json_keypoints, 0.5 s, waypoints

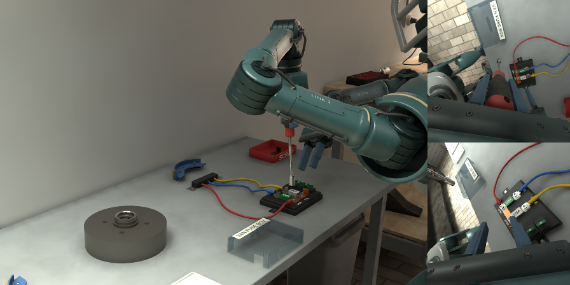R 380 -26 111, -12 69 -72, 84 -31 -44, 42. L 337 160 286, -9 -4 -99, 86 -50 -6, 34. Base. Camera -339 1278 652, 60 -74 -31, -77 -64 2
{"right": {"points": [393.5, -108.8, 197.2, 353.4, -16.5, 124.9, 405.7, -35.9, 97.8]}, "left": {"points": [347.9, 164.6, 405.1, 360.2, 146.1, 284.2, 313.8, 172.9, 287.2]}, "base": [0.0, 0.0, 0.000]}

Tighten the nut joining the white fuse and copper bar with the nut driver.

{"right": {"points": [404.4, -155.8, 158.3, 354.6, -49.4, 118.9, 415.8, -40.3, 114.8]}, "left": {"points": [420.0, 64.1, 369.2, 401.4, 42.6, 252.2, 391.3, 59.9, 252.3]}, "base": [-0.2, 0.0, 0.000]}
